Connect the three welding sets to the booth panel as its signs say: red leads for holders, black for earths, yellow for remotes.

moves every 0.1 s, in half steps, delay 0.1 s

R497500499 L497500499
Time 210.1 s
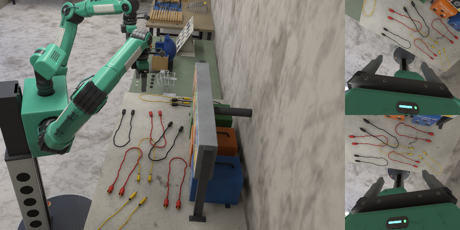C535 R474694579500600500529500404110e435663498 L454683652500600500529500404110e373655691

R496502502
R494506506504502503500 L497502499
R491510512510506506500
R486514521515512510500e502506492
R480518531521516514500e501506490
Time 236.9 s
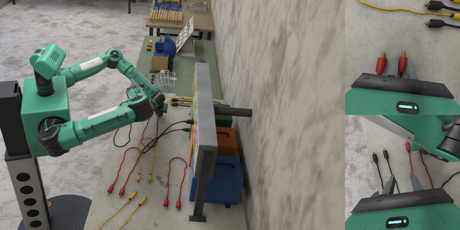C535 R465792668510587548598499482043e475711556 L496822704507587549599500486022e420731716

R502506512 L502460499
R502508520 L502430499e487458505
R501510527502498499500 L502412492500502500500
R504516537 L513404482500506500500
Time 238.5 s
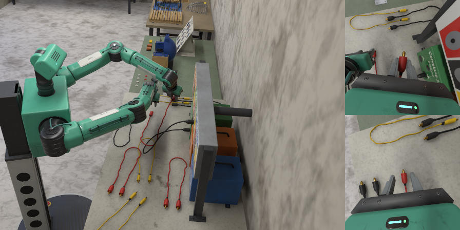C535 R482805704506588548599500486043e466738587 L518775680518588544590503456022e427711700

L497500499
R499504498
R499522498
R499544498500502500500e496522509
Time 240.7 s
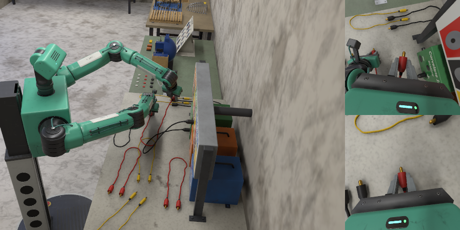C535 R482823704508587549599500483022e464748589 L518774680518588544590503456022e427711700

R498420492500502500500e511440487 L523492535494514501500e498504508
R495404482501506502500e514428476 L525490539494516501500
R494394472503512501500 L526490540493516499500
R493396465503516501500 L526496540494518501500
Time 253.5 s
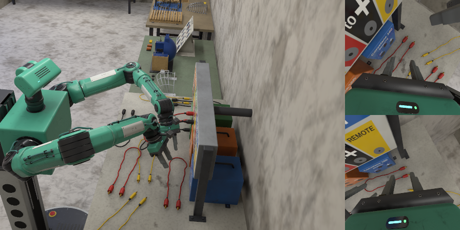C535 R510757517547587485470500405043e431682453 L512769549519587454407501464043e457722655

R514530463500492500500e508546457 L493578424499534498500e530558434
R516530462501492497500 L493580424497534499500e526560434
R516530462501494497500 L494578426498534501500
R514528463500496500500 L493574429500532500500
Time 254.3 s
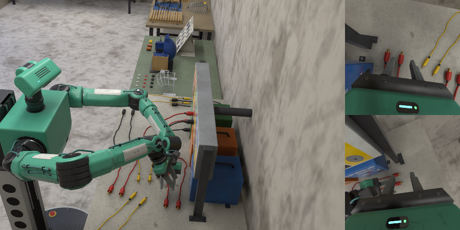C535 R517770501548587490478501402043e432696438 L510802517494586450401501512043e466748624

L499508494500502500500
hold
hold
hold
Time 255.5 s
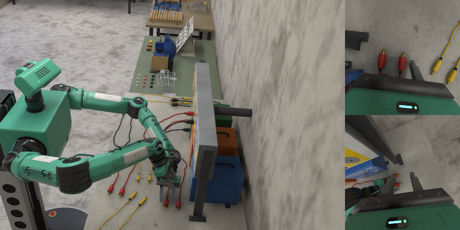C535 R517770500549587490478501402043e432697437 L510820516495586450401501512043e465756622

L498522501
hold
L498506501
hold
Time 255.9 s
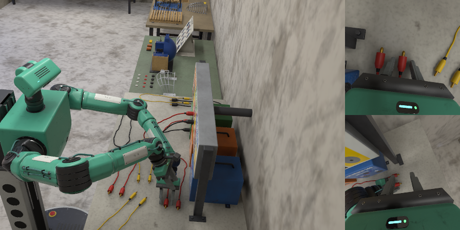C535 R517770500549587490478501402043e432697437 L510822516495586450401501512043e465758622

L498506501500500500460
L498506501500500500460
L498506501499500498460
L503506501499498498477
hold
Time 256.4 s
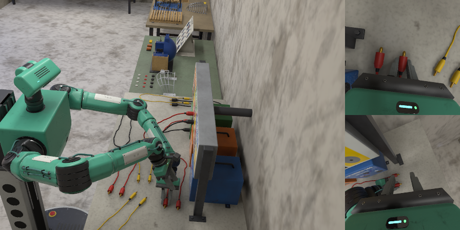C535 R517770500549587490478501402043e432697437 L509822516494586449401501512022e465758622

hold
hold
hold
R498502501 L500482500
R498506501 L500454500e505468502
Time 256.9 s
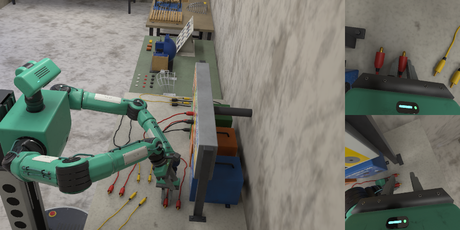C535 R517770500549587490478501402043e432697437 L510821516495586449401501511022e465757623

R498508501 L494422501500498500500
R496508502502502499500 L485406506500494500500
R497510504 L475402513500486500500
R497512504500502500500e504502503 L465406519500480500500e496428543
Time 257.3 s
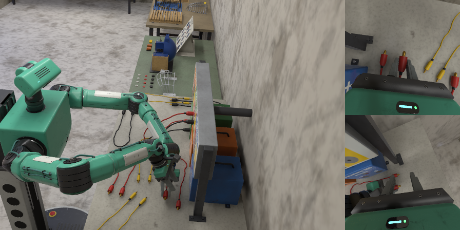C535 R517772500549587490477501403043e432698437 L507803517498586449400501506022e466746628

R497514504 L453408523500474500500e493422549
R497512504500504500500 L445414525500472500500e488424550
R497512504 L440420528500470500500e484424545
R499514503500502500500 L437422530500470500500e478420544
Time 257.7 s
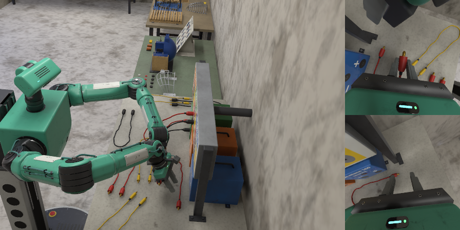C535 R517775500548587489475501403043e433698438 L498786522507586450401501488022e464733636

R499514503500502500500 L435424531501468502500
R499512503500504500500 L433424532501468502500
R496514502 L433426532500468500500
R496514502500502500500 L431424533500468500500
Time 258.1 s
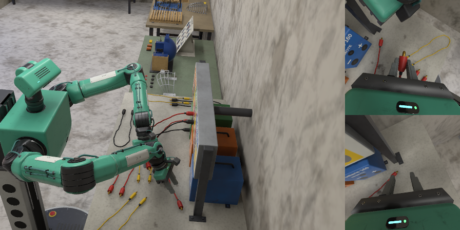C535 R517778501548587488473501404043e435699439 L483768529520586453407501463022e457713647

R497514504500504500500 L432426530500470500500e464426522
R498514505 L431426528501470502500e461424516
R499514507500502500500 L430428526501470502500
R498514508500502500500 L429428525500470500500
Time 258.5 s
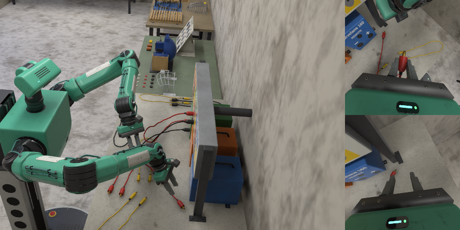C535 R517781502547587487471501404043e436700441 L468752536530586459418501443022e449697651

R498514508500504500500 L431430524500470500500
R497512506 L437436523501474502500e457440505
R498510505500502500500 L449448519501480502500e463450504
R497508504500502500500e507512501 L459462513500484500500
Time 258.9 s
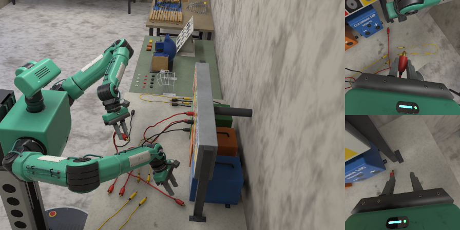C535 R517783503547587486469501405043e438701442 L456739540537586466430501428022e440685652

Re506514499 L477480508
hold
hold
hold
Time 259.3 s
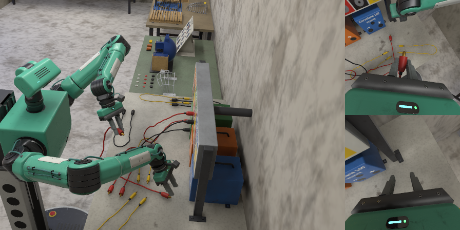C535 R517784503547587485469501405043e438703442 L453736541538586467433501426022e438682652

hold
hold
hold
hold
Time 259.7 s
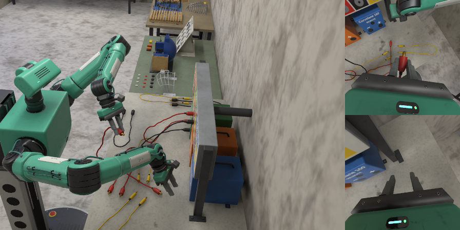C535 R517784503547587485469501405043e438703442 L453736541538586467433501426022e438682652

hold
hold
hold
hold
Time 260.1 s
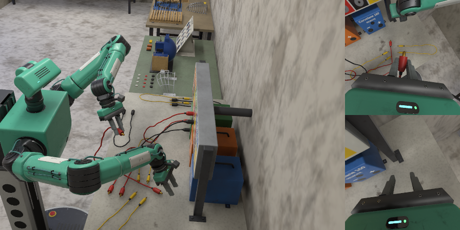C535 R517784503547587485469501405043e438703442 L453736541538586467433501426022e438682652

hold
hold
hold
hold
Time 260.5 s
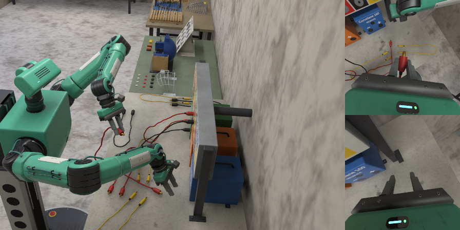C535 R517784503547587485469501405043e438703442 L453736541538586467433501426022e438682652

hold
hold
hold
hold
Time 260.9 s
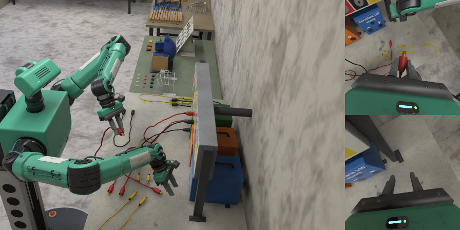C535 R517784503547587485469501405043e438703442 L453736541538586467433501426022e438682652

hold
R491518521500504500500 L496500500
R483536543497506499500
R475552568497508499500 L495500503
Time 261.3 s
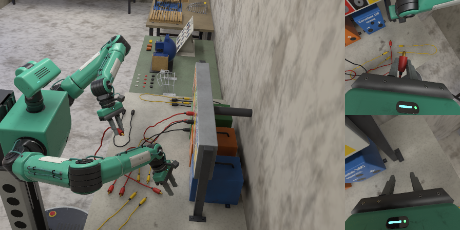C535 R516787507546587484466500406043e441704446 L453736541538586467433501426022e438682652

R472558579497512499500e546516573 L493500504
R469562581497512499500e545520580 L492500502
R469560578497512499500e542526577
R475550563500510500500e532524564 L494502501
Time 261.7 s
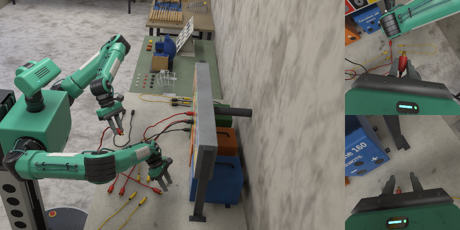C535 R510800524545586478458499409043e450708461 L452736542538586467433501426022e438682652

R480538547500506500500
R488522525
hold
hold
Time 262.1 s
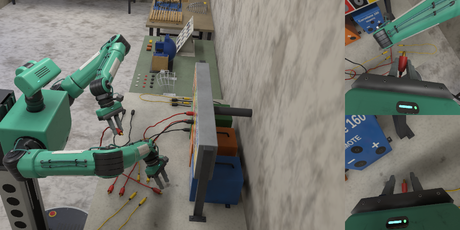C535 R507805531545586476456498410043e454711468 L452736542538586467433501426022e438682652

L497500499
R495502503500502500500
R482512510500506500500
R471524518502510499500
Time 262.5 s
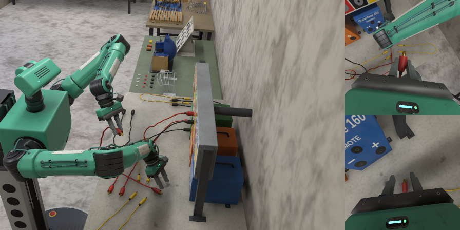C535 R506806531544586476454499411043e454711469 L452736542538586467433501426022e438682652

R463536524502512499500
R460546524502514499500e515524535
R471550518500510500500e513526529
R486552508e511528521
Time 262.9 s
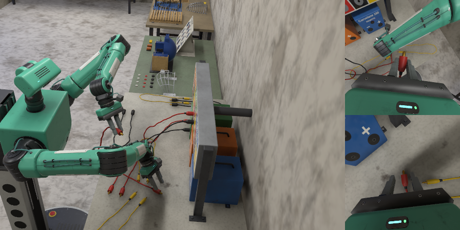C535 R499815536542586473447500415043e457716475 L452736542538586467433501426022e438682652

R496546502
R497538499
R497528499
R498520501
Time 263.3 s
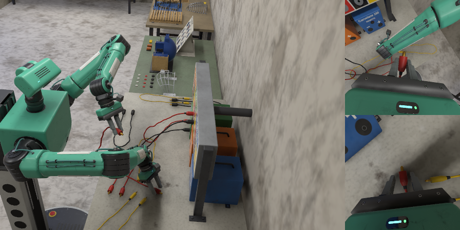C535 R499823536542586473447499415043e458721477 L452736542538586467433501426022e438682652

R498512501
R498508501503500501460
R498508501501500502460
R498508501501500502460
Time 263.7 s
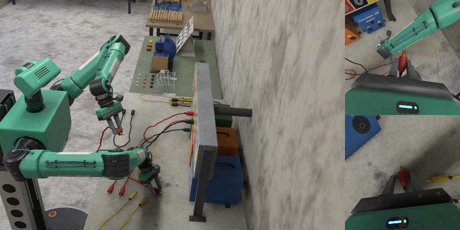C535 R499823536542587473447499415022e459722477 L451736542538586467433501426022e438682652

R500508500500500500478
hold
hold
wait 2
R500482500 L514498513500496500500
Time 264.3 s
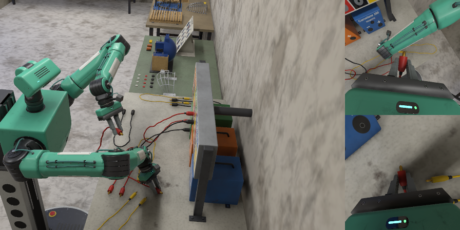C535 R499823536542586473447499415022e459722477 L451736542538586467433501426022e438682652

R499452498e490466490 L532494526500494500500
R497420495502500499500e481444478 L552488542498492501500
R493406490e476438468 L566486555500490500500
R491406480503498496500e472442456 L580490564500488500500
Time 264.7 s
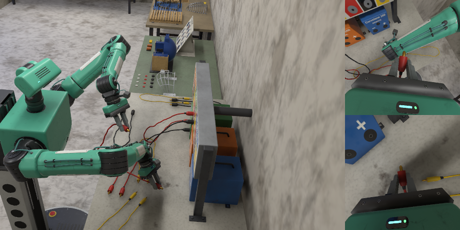C535 R499809535542587474447501415022e455712473 L462734550540586468437500422022e437686660

R490416469504498495500e468448449 L585494565500488500500
R488422465506498494500e464452442 L591502562500486500500
R485424463506498494500e461456441 L591512560502486499500
R484424461506498494500e458460439 L593522559502484499500
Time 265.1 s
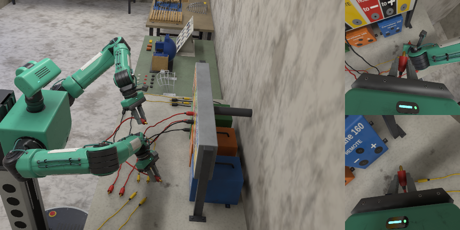C535 R497793529546586477448505415022e450704464 L479733561542586471444500417022e436691667

R485424463507496496500e454462441 L591526555500484500500
R485426465507496496500 L589530552501484502500
R486430466507498496500 L582528547501486502500
R488444470505498497500 L566524535500488500500
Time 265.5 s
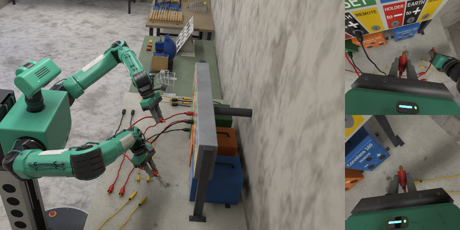C535 R494776521549585484451512414022e437695448 L501740574544587477454499411022e439699671

R490458478504498498500 L548518526500492500500e507512501
R493478488 L525510516502496499500
hold
hold
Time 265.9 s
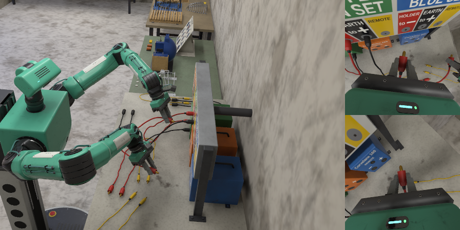C535 R493770518550585485451514414022e433693443 L508742578544587479458500409022e440700671

hold
hold
hold
L496500497
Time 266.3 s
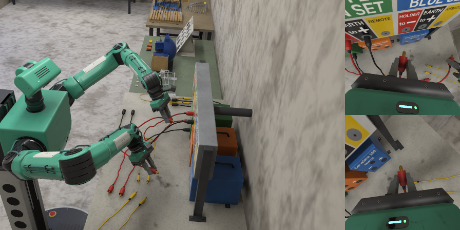C535 R493770518550585485451514414022e434693443 L508742578545587479458500409022e440700671

hold
hold
hold
B500502503
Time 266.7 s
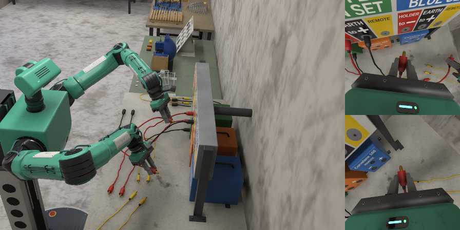C535 R493770518550585485451514414022e434693443 L508742577545587479458500409022e440700671

B501508513
B503518530
R498500508 B505528547
B505536559
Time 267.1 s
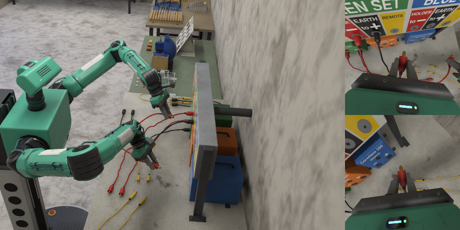C535 R496770535551585490459514410022e444693457 L507742596546587483465500406022e432700684

B505540565
B505539566
B505536561
B504530551
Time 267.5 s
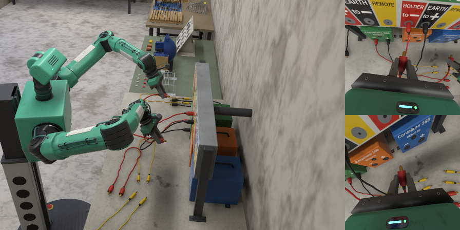C535 R499770577552585498474513404022e459693486 L500742639548587490481499402022e414700709

B503522537
B501511520
hold
hold
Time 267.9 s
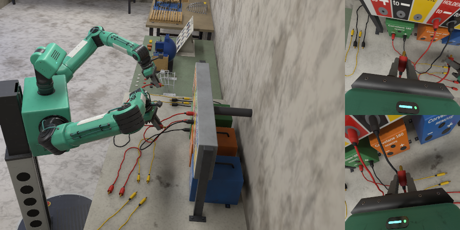C535 R498770599552585502483513402022e468693509 L493742661549587495490499400022e398700725

hold
hold
hold
hold
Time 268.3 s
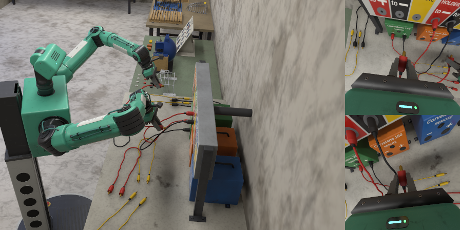C535 R498770598552585503483514402022e468693508 L493742659549587495490500400022e398700725

hold
hold
hold
R509522491504498500500 L514506513
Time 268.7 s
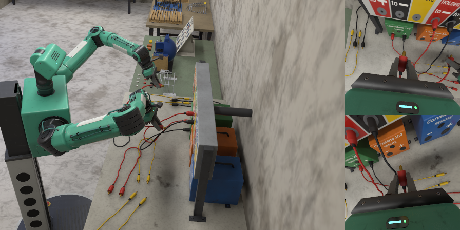C535 R498770598552585503483514402022e468693508 L493742659549587495490500400022e398700725

R522546481509494500500 L530514527500498500500
R535570472511492499500 L550524539
R540584469513492500500e514558454 L559526546500496500500
R543590474515492499500e514564458 L563530553
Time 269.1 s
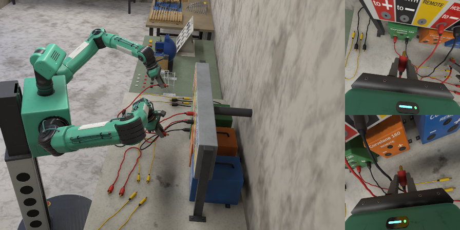C535 R505783593552585512488521403022e470703500 L503746667549587495492499400022e401704724

R545592482515490499500e514568467 L563534554502496499500
R550596496512492498500e519568485 L565544553502496499500
R554592507511492499500e522566502 L563550550500496500500
R551580515509494500500e521556518 L560548545
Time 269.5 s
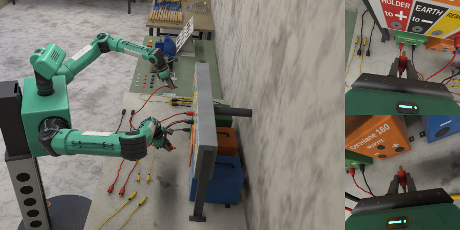C535 R514801592552583522493529405022e473714496 L516753676548587497494500400022e406709723

R548566517506496499500e519546522 L555542539499498498500
R540542510504496498500e513530520 L545526524
R530522504e507518510 L536512512
R519506501e505514504 L524502503
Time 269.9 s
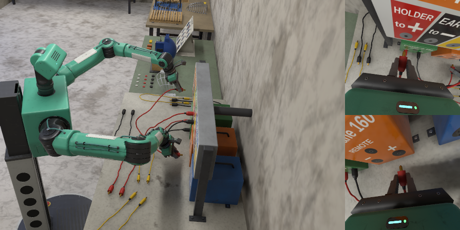C535 R525813594551582527496533406022e477724500 L528761683549587497495499400022e414716718

R512502501e503512501 L516500500
R504500500e501510497
hold
hold
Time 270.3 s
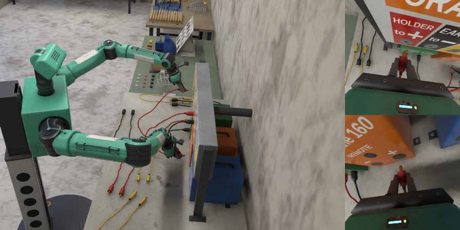C535 R526814594551582527496533406022e477726499 L531761684549587497495499400022e416716717

L497500499
hold
hold
L498500501
hold
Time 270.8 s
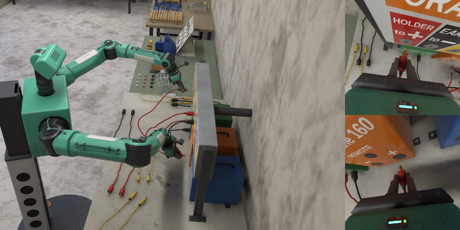C535 R526813594551582527496533406022e477726499 L531761684549587497496499400022e416716717

hold
hold
R513506500501500502500 L512504498503500501500
R526512502 L526506497503498501500
R528510501 L528506496
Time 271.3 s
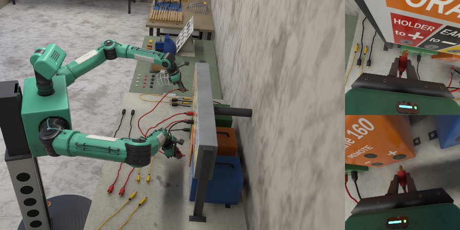C535 R528814594550582527496533406022e477727500 L533762684549587498496500400022e418717714

R522504499 L520502498
R518498499 L515500499
R515500499 L515498499
R520500498 L518500499
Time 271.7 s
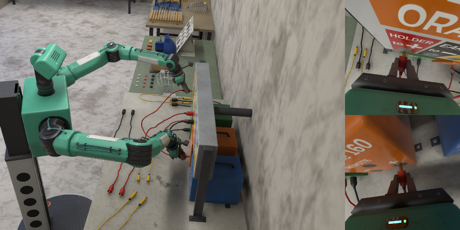C535 R533815595550582527496533406022e478728501 L538762683549587498497500400022e422718711

R520500498 L518500499
R517500498 L513502500e510498485
L509502500501500497500
hold
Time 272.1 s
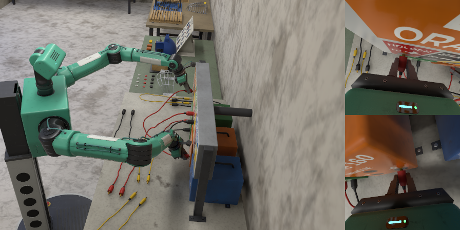C535 R536815594550582527496533406022e478728502 L540762683548588498496500400022e424719708

hold
R515502499 L512500501
R522502499e502500508 L519500501
R529502498e502498508 L525500500
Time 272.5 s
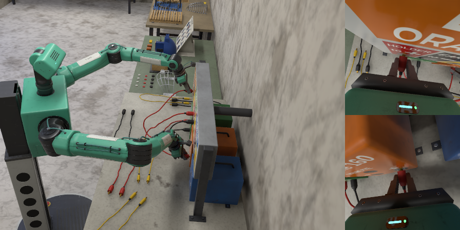C535 R536815594549583527496533406022e478728502 L541762683548588498496500400022e425719706

R533502498e503500510 L530502500
R529502498e502500508 L525502500
R522502499 L521500500
R509502500 L508500502
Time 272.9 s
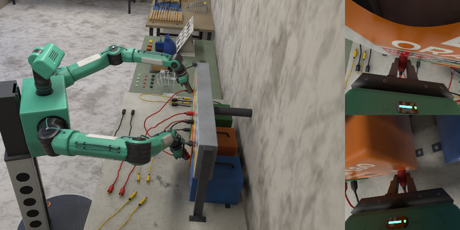C535 R537815594549583527496533406022e478727503 L542762683547588498496500400022e426720704

R498502501 L495500503
R494500501 L492500502
hold
hold
